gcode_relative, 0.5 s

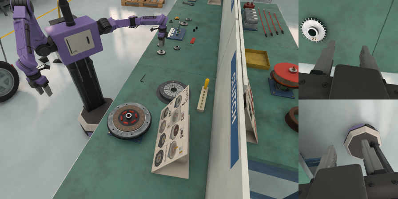R 398 -374 213, 0 0 -100, -83 -56 0, 50. L 381 596 154, 0 0 -100, 50 -87 1, 50. Base. Camera 1381 -365 927, -54 43 -73, 64 77 -2

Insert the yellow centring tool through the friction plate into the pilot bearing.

T2 G91 G1 X0.2 Y-0.3 Z-0.4
M100 (base) 138.1 -4.3 -3.6
